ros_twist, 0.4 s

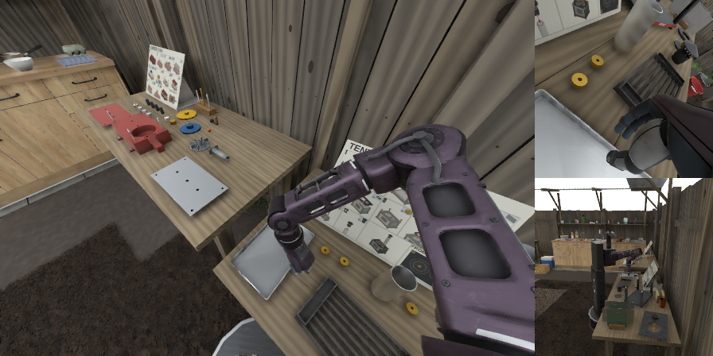R 332 -44 777, 13 20 -97, -54 -80 -24, 22, tips 13 22 105, 20 56 105, 5 57 105, -8 34 55, -18 33 51. Base. Head 8 46. Camera 131 9 1306, 69 9 -72, 13 -99 0

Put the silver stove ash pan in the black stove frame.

twist: {linear: {x: -0.001, y: 0.000, z: -0.043}, angular: {x: 0.00, y: 0.00, z: 0.00}}
gripper: {position: 0.023}
thumb: {thumb_x: 0.000, thumb_y: 0.000, thumb_z: 0.000}
index: {index_x: 0.000, index_y: 0.000, index_z: 0.000}
middle: {middle_x: 0.000, middle_y: 0.000, middle_z: 0.000}
ring: {ring_x: 0.000, ring_y: 0.000, ring_z: 0.000}
little: {little_x: 0.000, little_y: 0.000, little_z: 0.000}
cmd_vel: {linear: {x: 0.000, y: 0.000}, angular: {z: 0.000}}
head: {pan: 0.00, tilt: 0.00}
